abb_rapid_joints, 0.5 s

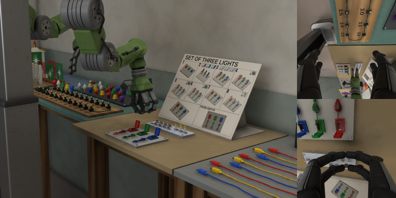R joints -26 -9 30 74 129 119 79, 430 -78 57, 4 -18 -98, 9 98 -17, 0, tips 18 -8 130, 18 5 130, -18 10 131, -18 -12 131. L joints 25 -30 77 57 133 156 -93, 401 261 201, -6 -37 -93, 99 -14 -1, 126, tips 18 74 147, 18 -74 147, -18 -74 147, -18 74 147. Torso joints 839. Base. Camera -715 -1334 489, 66 72 -21, 73 -68 0
T_ROB_R: MoveAbsJ [-25.9,-8.9,30.0,73.7,129.1,119.3,79.0], vmax, fine, tool0;
T_ROB_R: g_MoveTo 0.0;
T_ROB_R: Set_thumb [18.4,-8.0,129.9];
T_ROB_R: Set_index [18.4,4.9,130.0];
T_ROB_R: Set_middle [-18.4,9.9,131.0];
T_ROB_R: Set_ring [-18.4,-12.1,130.9];
T_ROB_L: MoveAbsJ [24.9,-30.2,77.5,57.4,133.4,155.7,-92.6], vmax, fine, tool0;
T_ROB_L: g_MoveTo 126.1;
T_ROB_L: Set_thumb [18.4,74.0,146.6];
T_ROB_L: Set_index [18.4,-74.1,146.5];
T_ROB_L: Set_middle [-18.4,-74.1,146.5];
T_ROB_L: Set_ring [-18.4,74.1,146.5];
Set_torso [839.3];
Set_base [0.0,0.0,0.0];

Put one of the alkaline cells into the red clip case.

T_ROB_R: MoveAbsJ [-28.3,-19.7,35.7,78.8,123.4,133.5,73.2], vmax, fine, tool0;
T_ROB_R: g_MoveTo 0.5;
T_ROB_R: Set_thumb [18.4,-6.8,129.2];
T_ROB_R: Set_index [18.4,2.9,129.1];
T_ROB_R: Set_middle [-18.4,5.9,128.9];
T_ROB_R: Set_ring [-18.4,-8.1,128.9];
T_ROB_L: MoveAbsJ [24.9,-30.1,77.4,57.4,133.4,155.7,-92.5], vmax, fine, tool0;
